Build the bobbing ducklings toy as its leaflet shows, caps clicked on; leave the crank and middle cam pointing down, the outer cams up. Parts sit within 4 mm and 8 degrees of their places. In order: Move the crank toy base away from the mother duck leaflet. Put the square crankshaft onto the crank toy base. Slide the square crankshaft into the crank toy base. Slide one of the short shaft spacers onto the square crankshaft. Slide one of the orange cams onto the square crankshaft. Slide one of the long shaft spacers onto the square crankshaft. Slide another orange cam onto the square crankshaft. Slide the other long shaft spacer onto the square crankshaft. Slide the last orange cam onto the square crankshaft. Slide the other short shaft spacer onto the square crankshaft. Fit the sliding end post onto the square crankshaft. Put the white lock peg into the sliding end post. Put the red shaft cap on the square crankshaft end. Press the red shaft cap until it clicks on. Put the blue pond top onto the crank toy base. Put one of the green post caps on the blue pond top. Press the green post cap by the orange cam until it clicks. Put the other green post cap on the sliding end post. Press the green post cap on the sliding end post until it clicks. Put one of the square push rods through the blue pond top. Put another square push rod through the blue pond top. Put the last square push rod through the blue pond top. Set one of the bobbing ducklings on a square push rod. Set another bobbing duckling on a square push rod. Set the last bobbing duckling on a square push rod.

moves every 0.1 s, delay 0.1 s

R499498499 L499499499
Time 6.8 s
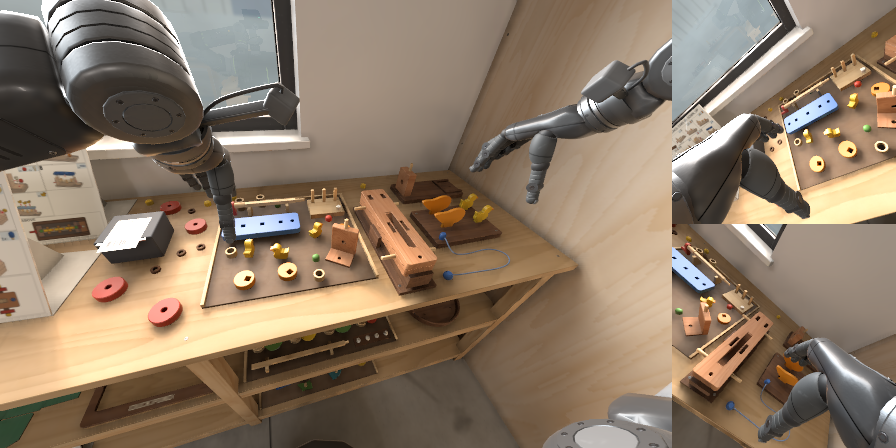C540 R582548342500600500465500594096t515488623i521606624m504606625r487607622l472604602e630548274 L462556321500600500535500407096t515512623i521394624m504394625r487393622l472396602e401524262 E479532

E509500
E533499
L500499498 E566497
E599496
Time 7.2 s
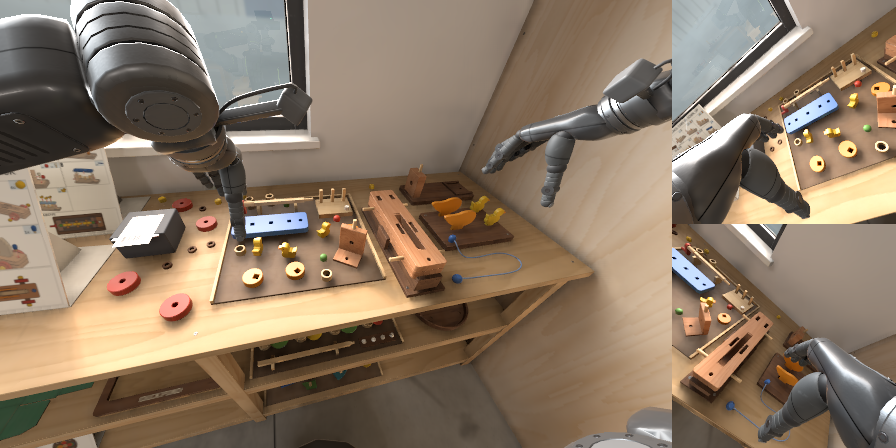C540 R589548337500600500471500596096t515488623i521606624m504606625r487607622l472604602e633548265 L468556323500600500529500404096t515512623i521394624m504394625r487393622l472396602e404524268 E483532

E624495
R499499498 E636495
E633495
E613495
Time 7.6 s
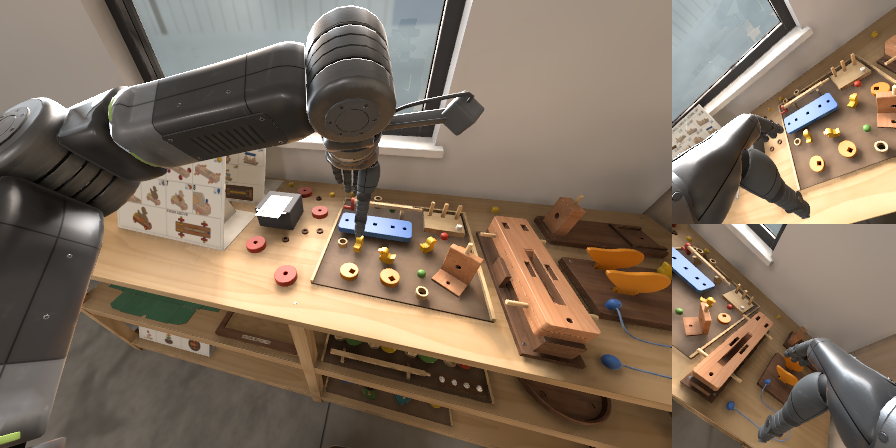C539 R631549281500600500520500598096t515488623i521606624m504606625r487607622l472604602e635548198 L518556327500600500480500402096t515512623i521394624m504394625r487393622l472396602e435524310 E512531

E580496
hold
hold
hold
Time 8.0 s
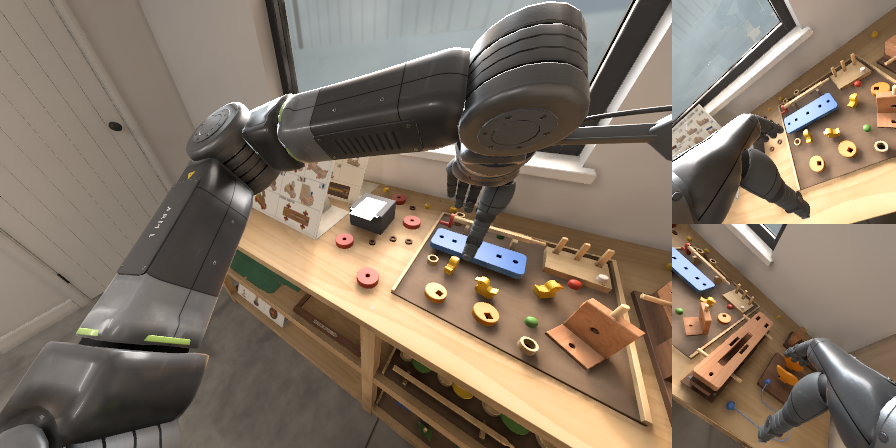C537 R641549236500600500551500586096t515488623i521606624m504606625r487607622l472604602e618550155 L550557316500600500449500414096t515512623i521394624m504394625r487393622l472396602e466525327 E531530

hold
hold
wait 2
R499497500 L498497500
R498491499e498492497 L498491499e503502501
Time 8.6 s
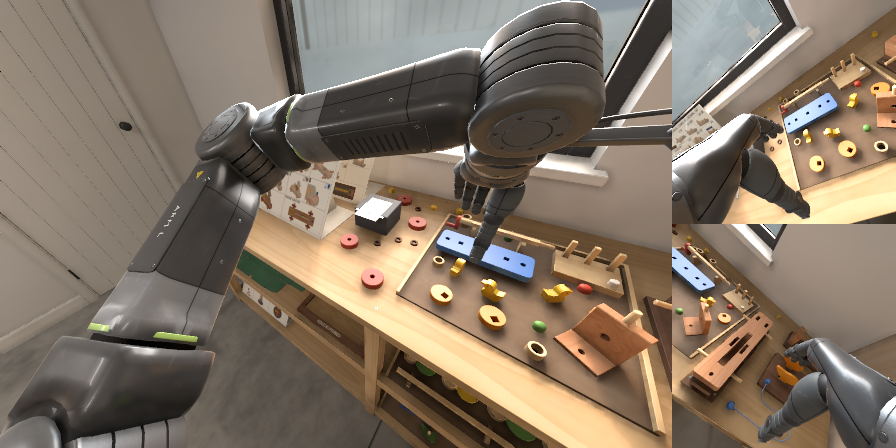C537 R641549234500600500552500585096t515488623i521606624m504606625r487607622l472604602e617550154 L551557315500600500448500415096t515512623i521394624m504394625r487393622l472396602e467525327 E532530

R498483498501500499500e496481494 L498483498501500499500e505501500
R497476498e493470490 L498477498e505495498
R497471498e491459489 L497472499e505491496
R498470499e490454489 L498470500e505489495
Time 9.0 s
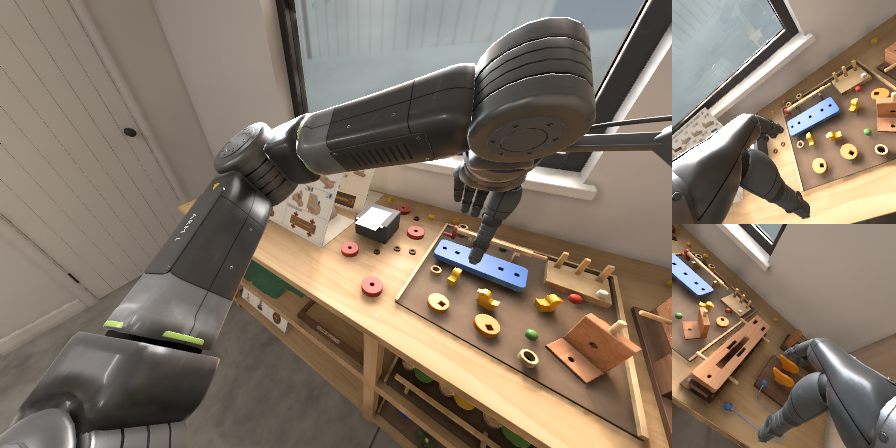C535 R643549236501600501553499585096t515488623i521606624m504606625r487607622l472604602e617549155 L553557318501600501447501415096t515512623i521394624m504394625r487393622l472396602e471532331 E532530

R499471501e491456491 L499472500e505486495
R499474501e493461493 L499475500e504485495
R500476501e494465495 L499476500e503485495
R500476501e495467495 L499477501e503485495
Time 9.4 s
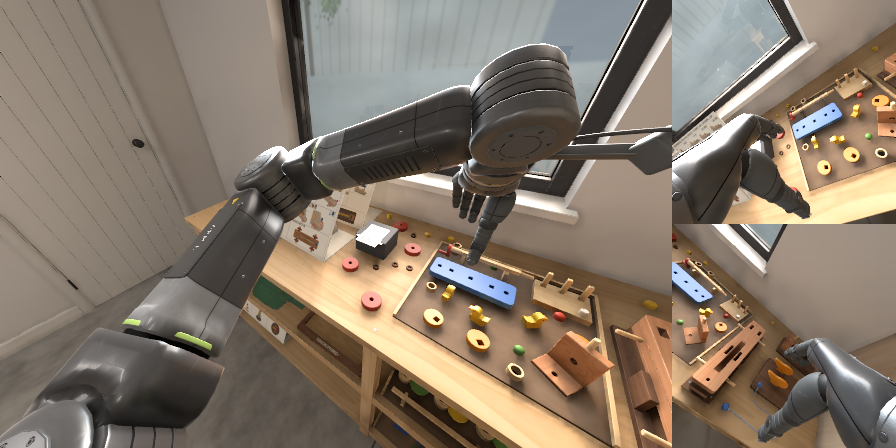C533 R647550242500600500553499585096t515488623i521606624m504606625r487607622l472604602e616540155 L557557324500600501447501415096t515512623i521394624m504394625r487393622l472396602e476538334 E532530

R499477501500500500500e496469496 L499478501e503486496
R498476501e496469497 L499478501e504486496
R499478501e497472497 L499479501e504488496
R499479501e497473497 L499481501e505490496
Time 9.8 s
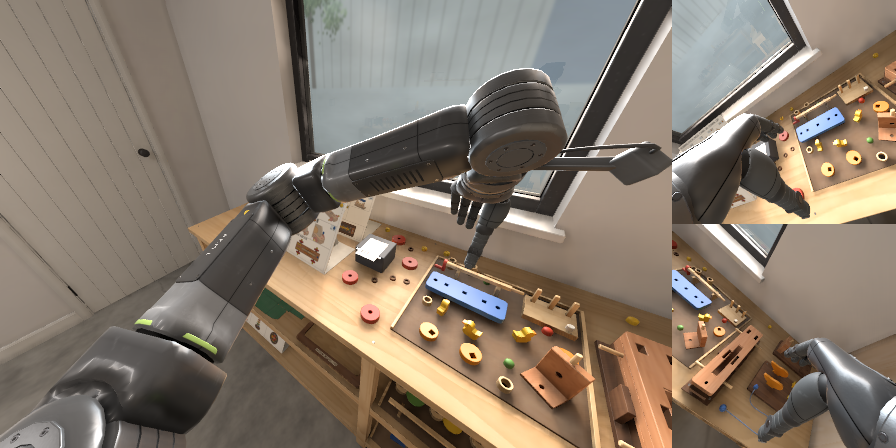C531 R649551245500600500553500585096t515488623i521606624m504606625r487607622l472604602e616539157 L559558327500600501447501415096t515512623i521394624m504394625r487393622l472396602e479543336 E532530

R500482501e498476498 L499483501499500500500e505492497
R500488501500500500500e499483498 L500488501e506498497
Re501493500 Le507505498
L499499500
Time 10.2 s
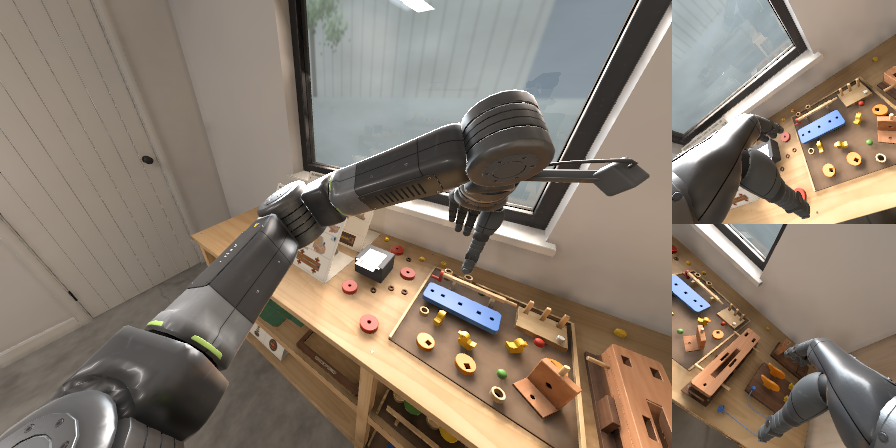C530 R651554248500600500553500585096t515488623i521606624m504606625r487607622l472604602e617537159 L561561330500600500447500415096t515512623i521394624m504394625r487393622l472396602e482548337 E532530

hold
hold
hold
hold
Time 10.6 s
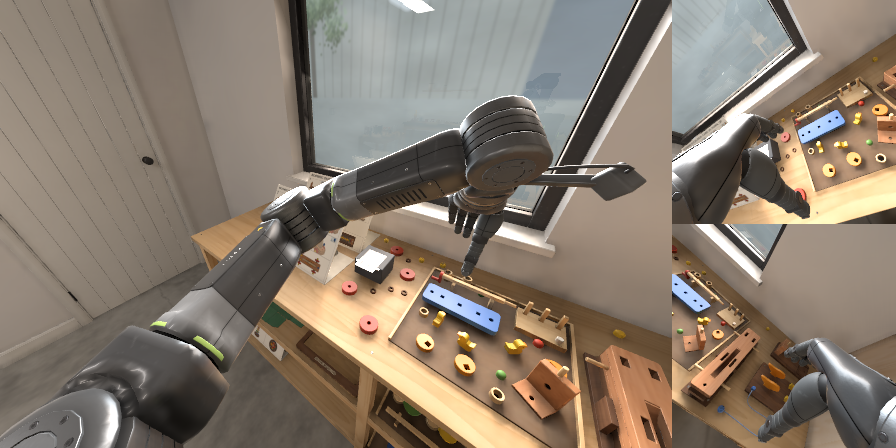C530 R651554248500600500553500585096t515488623i521606624m504606625r487607622l472604602e617537159 L561562330500600500447500415096t515512623i521394624m504394625r487393622l472396602e483550337 E532530

R499498500
R503502498499499501500
R509507494499497501500
R516515490499495502500e503515498
R522522487499492503500e504521498
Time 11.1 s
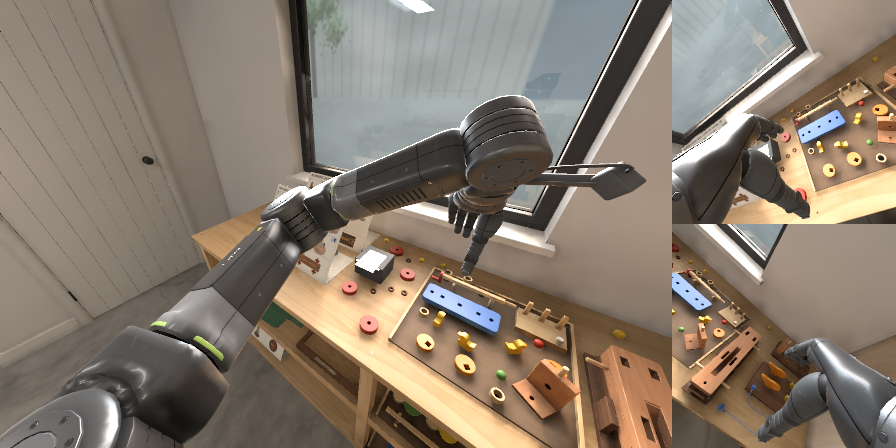C530 R652556247499600499551501586096t515488623i521606624m504606625r487607622l472604602e618539159 L561562330500600500447500415096t515512623i521394624m504394625r487393622l472396602e483550337 E532530

R525529485499490503500e506524501 L499499500
R526537486499487503500e508529504
R526545489499484503500e508531506
R524551493500481503500
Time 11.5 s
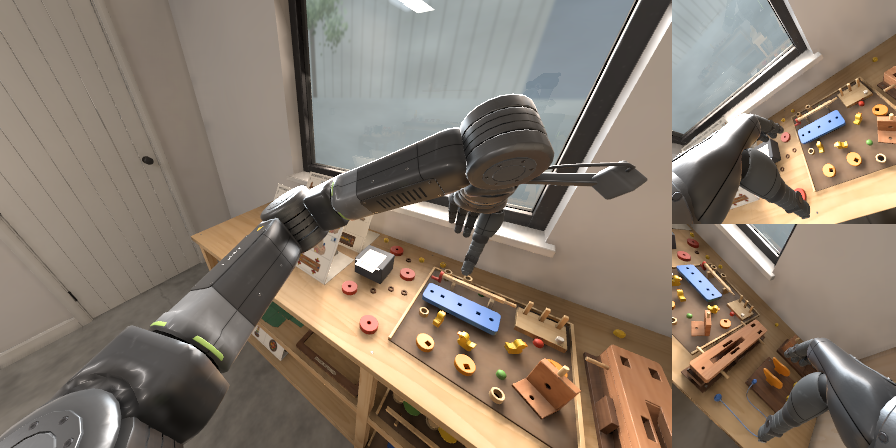C530 R662568241495600498538504592096t515488623i521606624m504606625r487607622l472604602e620549159 L561562330500600500447500415096t515512623i521394624m504394625r487393622l472396602e483550337 E532530

R521557498501479502500e510533514
R517558504501477501500e511531519
R512556509501477499500e510529523
R508553514502475498500e510527527
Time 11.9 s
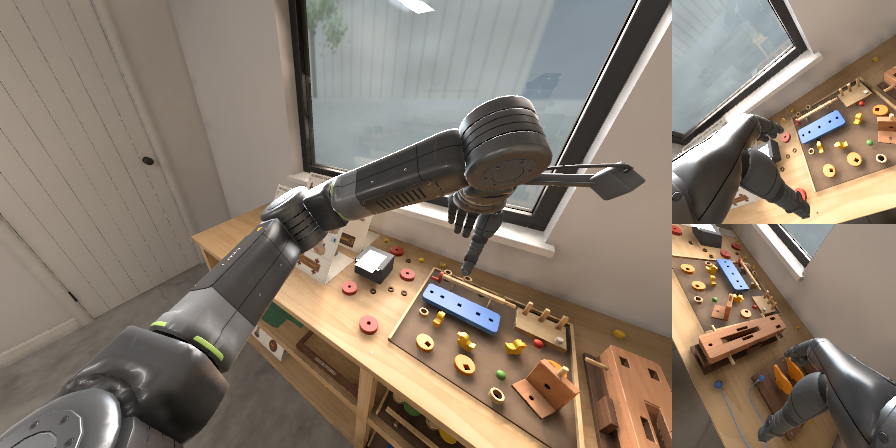C530 R672593240492600497508504600096t515488623i521606624m504606625r487607622l472604602e624564167 L561562330500600500447500415096t515512623i521394624m504394625r487393622l472396602e482550337 E532530

R504551516502476497500e509522527
R503539516503479496500e507515524
R500533516503482496500e507512523
R499524514502485496500e505509520
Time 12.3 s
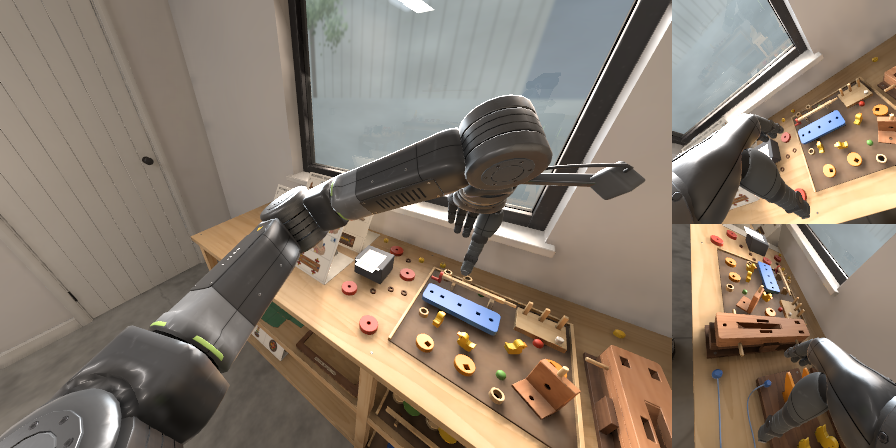C530 R675613247496600498475501597096t515488623i521606624m504606625r487607622l472604602e627572177 L561562330500600500447500415096t515512623i521394624m504394625r487393622l472396602e482550337 E532530

R499517511501488497500e503507517
R499510506501493498500e502504510
R498504502501497499500
hold
